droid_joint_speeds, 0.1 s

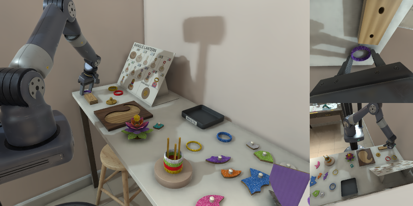R joints -52 61 72 33 44 89, 337 499 818, -21 34 -92, -87 -50 1, 58. Torso joints 512. Base. Camera 127 -690 1286, 45 78 -44, 86 -50 0

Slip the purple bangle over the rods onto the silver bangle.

[0.12, -0.35, 0.28, -0.04, 0.11, -0.05, 0.52, 0.000, 0.000, 0.000, 0.00]
